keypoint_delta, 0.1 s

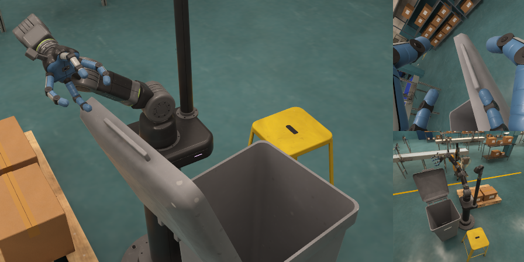R -290 737 1094, 63 24 -74, -10 97 22, 97, tips 0 -57 146, 57 0 147, 0 56 147, -56 0 147. Camera 2183, -2 62 78, 100 4 0

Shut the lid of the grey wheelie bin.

R478538470514482515530491519t500500500i501500500m500500500r500500500
